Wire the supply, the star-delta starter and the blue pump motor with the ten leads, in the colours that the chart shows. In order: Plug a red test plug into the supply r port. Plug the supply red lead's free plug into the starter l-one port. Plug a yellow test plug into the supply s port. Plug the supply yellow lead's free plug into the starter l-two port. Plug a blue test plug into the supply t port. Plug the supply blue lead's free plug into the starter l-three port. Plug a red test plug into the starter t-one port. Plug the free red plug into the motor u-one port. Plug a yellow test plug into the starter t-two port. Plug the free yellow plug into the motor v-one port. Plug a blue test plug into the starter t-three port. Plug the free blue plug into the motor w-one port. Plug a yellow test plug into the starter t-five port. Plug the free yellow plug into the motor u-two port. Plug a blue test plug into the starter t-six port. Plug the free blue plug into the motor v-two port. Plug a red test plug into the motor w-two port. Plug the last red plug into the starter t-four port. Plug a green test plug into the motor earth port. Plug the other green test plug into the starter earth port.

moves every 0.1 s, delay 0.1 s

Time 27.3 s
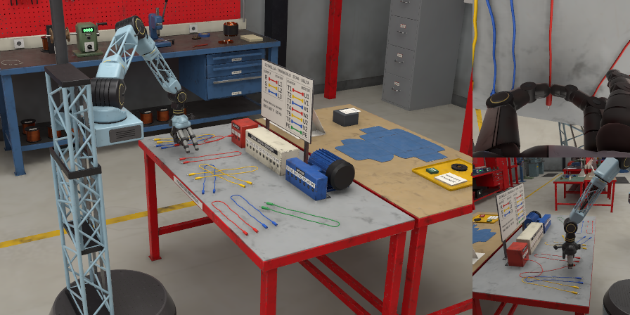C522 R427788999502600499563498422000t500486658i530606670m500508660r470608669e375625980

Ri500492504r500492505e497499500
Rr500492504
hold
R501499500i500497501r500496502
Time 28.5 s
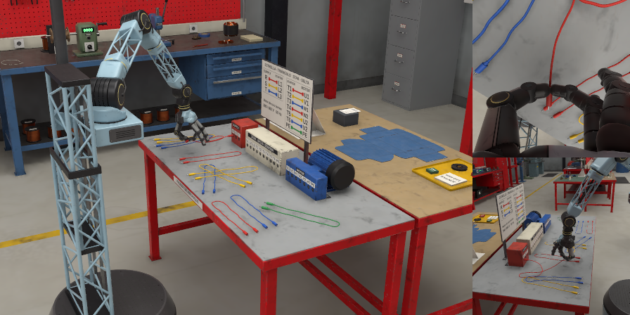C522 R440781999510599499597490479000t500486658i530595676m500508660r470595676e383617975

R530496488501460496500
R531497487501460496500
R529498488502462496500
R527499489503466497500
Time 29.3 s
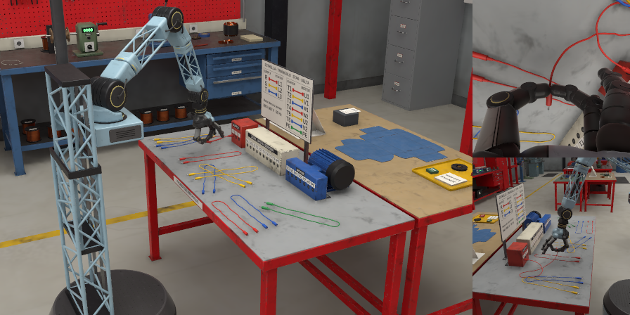C522 R464779999512598518562478575000t500486658i530595676m500508660r470595676e423609955

R523499490503471499500e549504463
R525499489503471500500e550507460
R525500490503471500500e548510460
R524500492504471501500e545514460
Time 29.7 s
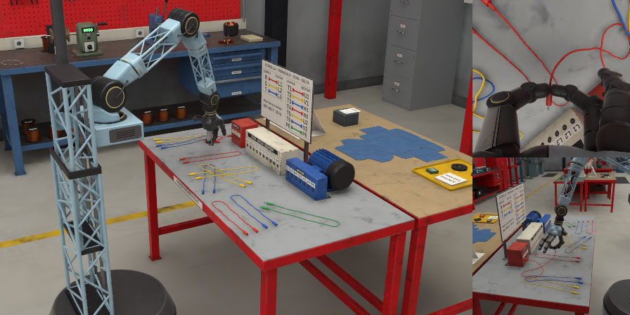C522 R474779999504597525525474593000t500486658i530595676m500508660r470595676e441610942

R525500493504470501500e545518458
R528502493504469502500e547526456
R532504494503467502500e546534456
R536510500503470502500e540544467
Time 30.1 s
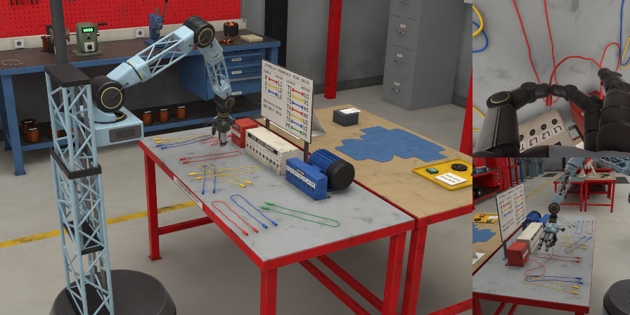C522 R485779999490595529481470593000t500486658i530595676m500508660r470595676e460617925

R540518508503476502500e531552482
R535520512502485502500e521549495
R525516510501494501500
R514507507
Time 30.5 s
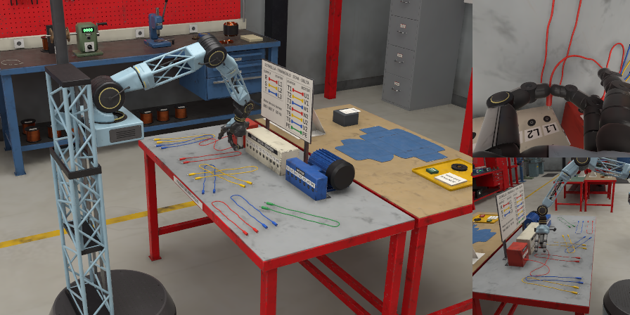C522 R500785999479594527454466582000t500486658i530595676m500508660r470595676e473637917

Rt500507496m500489493r500499500
Rt500505498i500499501m500492496
Rt500504498m500494497
hold
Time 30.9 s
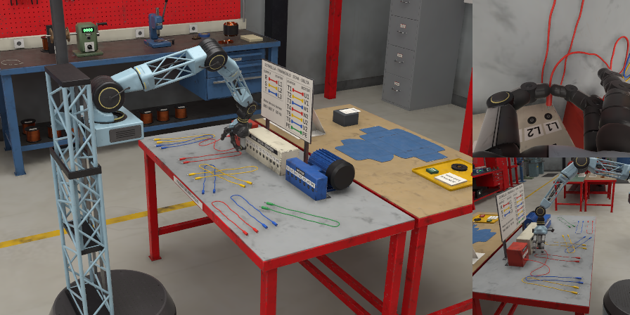C522 R502787999479594528454466582000t500486658i530595676m500508660r470594676e474641917

R501500501
R503500502500499500500
R504500503
R505500503
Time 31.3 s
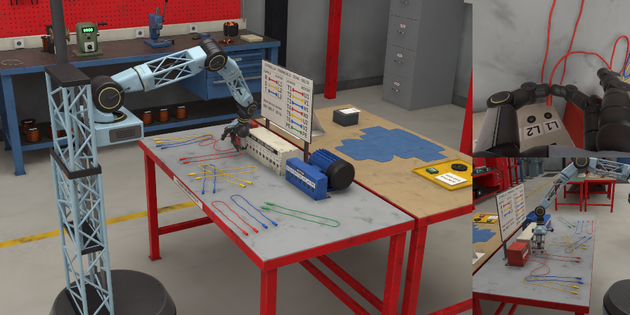C522 R503787999479594527454466582000t500486658i530594677m500508660r470594676e474642918

R506500503
R505500502
R504501502
R504502503
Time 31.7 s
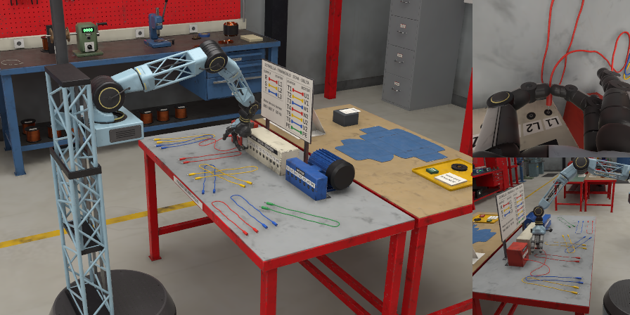C522 R505787999479594528454466582000t500486658i530594677m500508660r470594676e474644918

R504502503
R504502503
R505501503
R505501503
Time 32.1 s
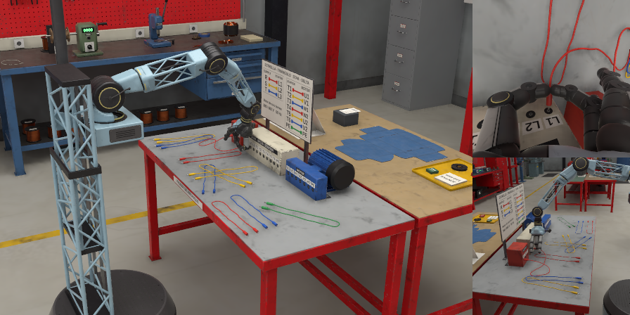C522 R507788999479594528454466582000t500486658i530594677m500508660r470594676e474646919

R504500502501500498500
R502498501503499495500
R502495501504498493500t500505497i500501499m500492495r500501500
R503494501505497492500t500506497m500491495
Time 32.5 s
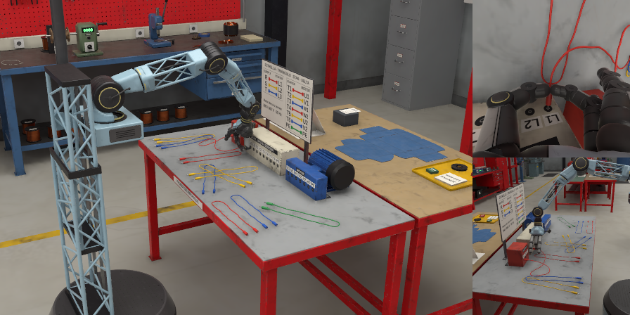C522 R508788999483594530451466580000t500486658i530594677m500508660r470594676e474646919

R503495501505498493500t500507496m500489494
R503496501t500508495m500488493
R503498501t500509494m500487492
Rt500510494m500486492
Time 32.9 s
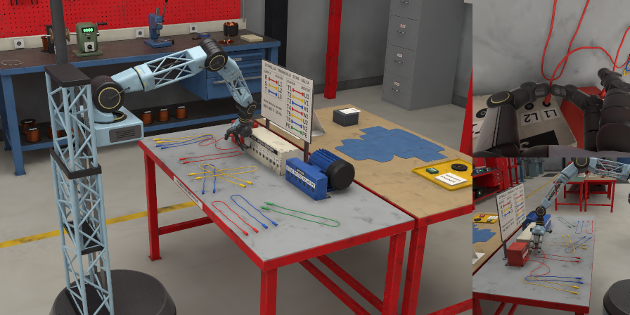C522 R509786999489593534447466578000t500486659i530595676m500507660r470595676e474642917

R502498501
hold
hold
hold
R503498501
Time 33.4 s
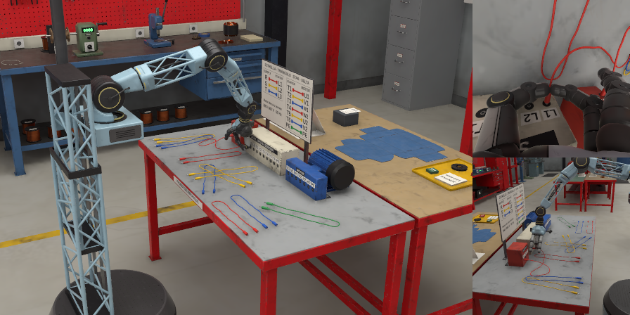C522 R509786999489593534447466578000t500486659i530595676m500507660r470595676e474642917

R505498502
R507498503
R508498504
R509498505
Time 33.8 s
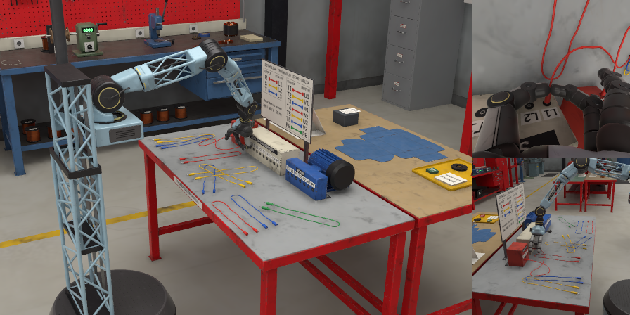C522 R509787999488593534447465578000t500486659i530595676m500507661r470595676e474642917

R508498504
R505498502
R502498501
R501498500
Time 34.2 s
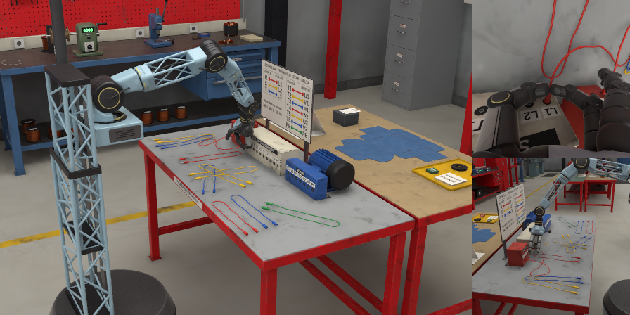C522 R510786999489593534447465578000t500486659i530595676m500507661r470595676e474643917

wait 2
R500500500
hold
R500499500500500500500
hold
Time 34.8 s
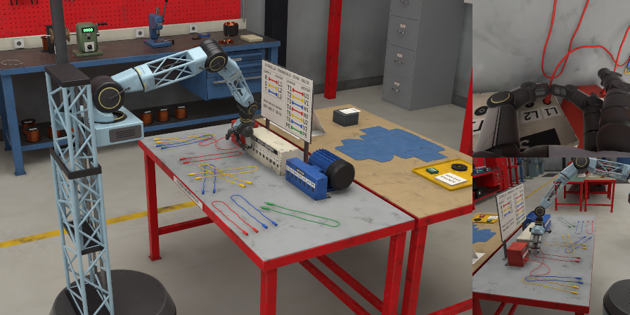C522 R510786999489593534447465578000t500486659i530595676m500507661r470595676e475643917

Ri500501500r500501500
Rt500504496i500510495m500494495r500510495
Rt500496499i500517491m500506498r500520489
Rt500491500i500520488m500513499r500521487
Rt500491500i500516489m500514500r500517488
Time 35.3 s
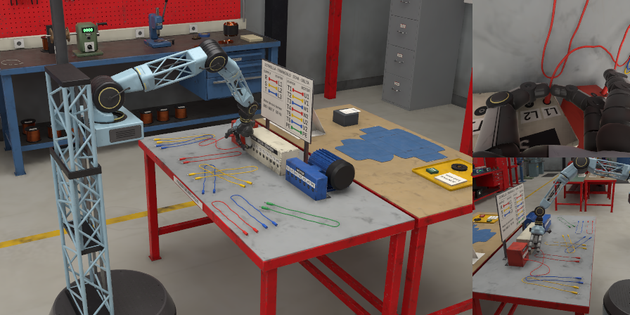C522 R510786999489593534447465578001t500484658i530607670m500509659r470609669e474643917

Rt500491500i500514489m500509501r500512490
Rt500497499r500508493
Ri500506495
R500498499
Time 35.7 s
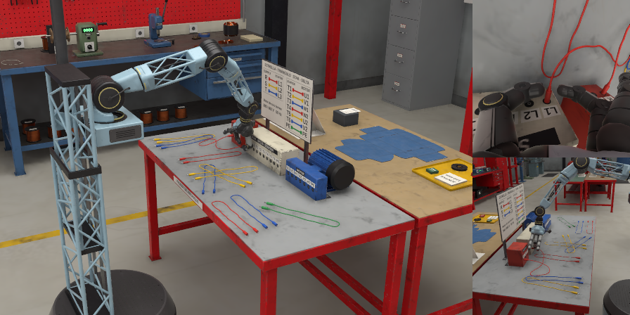C522 R510786999489593534447465578021t500476658i530623658m500520660r470624658e474642917

R500489496t500501500
R496480496498500500500
R481475503493500501500
R465478512490504502500
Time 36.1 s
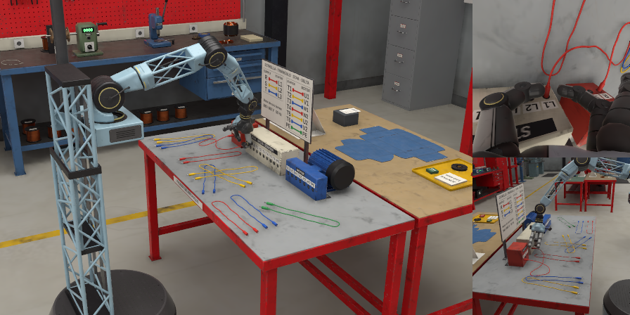C522 R509781999489594532447467578020t500477658i530624657m500520660r470624657e474638916

R458486518491515502500
R456494518493525501500
R458497517494529501500
R462498516496530501500
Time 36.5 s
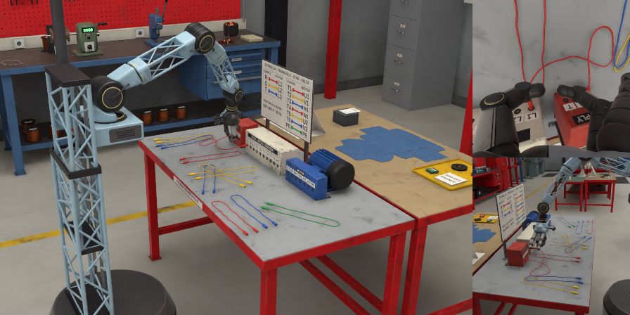C522 R491776999493597523471476592020t500477658i530624657m500520660r470625657e460625931

R465499514497531500500
R468499511497530500500
R468499512498529500500
R469500512498529500500
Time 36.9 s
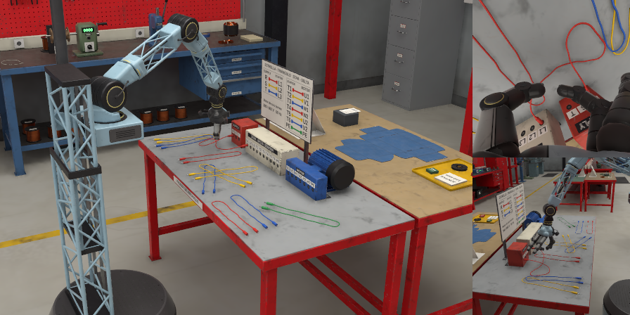C522 R477775999502598520515480597020t500477658i530624657m500520660r470625657e440617948

R470500512498529500500
R469499512498530500500
R468500512497530500500
R467500513498531501500
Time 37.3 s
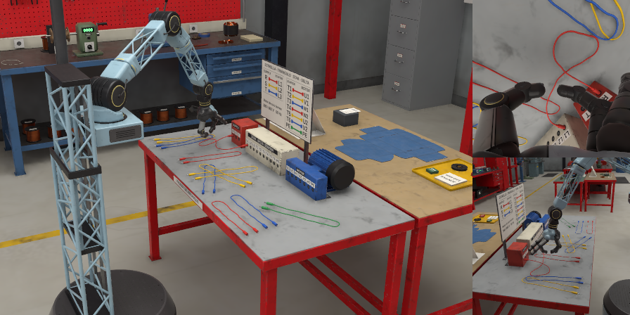C522 R464775999509598515557482581020t500477658i530624657m500520660r470625657e419614961

R467500513498531501500
R466500513498533501500
R462500514498536501500
R460500516499538502500
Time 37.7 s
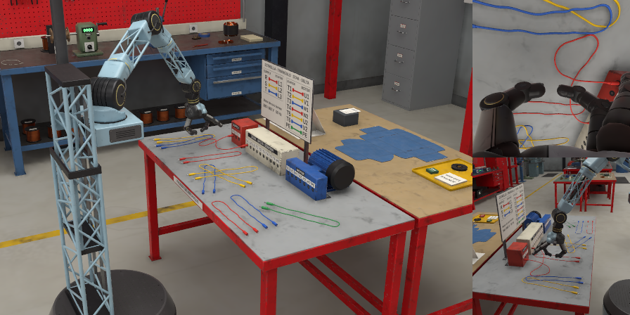C522 R447775999512599506592486538020t500477658i530624657m500520660r470625657e389618975

R460501516499539502500
R460501515499540502500
R459500516500540502500
R460500516501540502500e457519508
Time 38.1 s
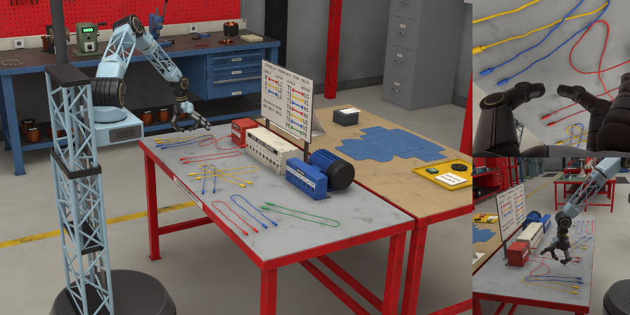C522 R432775999511599499599489487020t500477658i530624657m500520660r470625657e372624980

R461501515501540502500e461520507
R460501515501539502500e465517504
R460502515502539502500e469517504
R461504515502540502500
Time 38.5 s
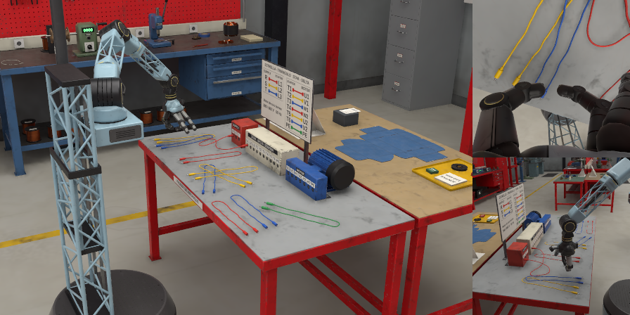C522 R415775999506600496574493433020t500477658i530624657m500520660r470625657e355632982

R463507514502539502500
R466510513503536501500
R475510510502528501500
R484507506501518501500
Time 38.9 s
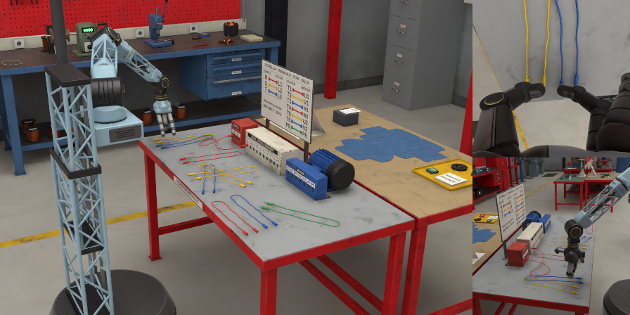C522 R399779999502600497527496404020t500477658i530624657m500520660r470625657e343639983

R493504503501509500500
hold
hold
hold
